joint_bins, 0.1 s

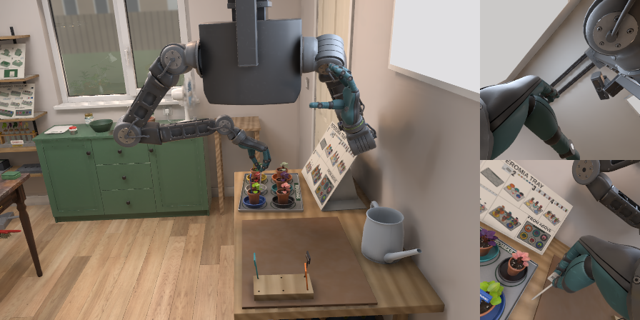R joints 5 45 -109 139 -17 -50 11, -57 15 1120, 0 15 -99, -8 99 15, 1, tips 15 40 125, 21 55 126, 4 55 126, -13 48 122. L joints -48 16 16 138 -2 71 77, 234 227 1482, 34 -84 42, -1 -45 -89, 96, tips 15 12 123, 21 -106 124, 4 -106 125, -13 -107 122. Torso joints 676. Base. Camera 1347 162 1688, -92 -15 -36, -14 99 -4

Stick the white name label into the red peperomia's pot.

116 130 122 124 108 128 133 0 128 128 128 128 128 128 128 128 128 128 128 128 128 128 128 128 128 128 128 255 128 128 128 128 128 128 128 128 128 128 128 128 128 128 128 128
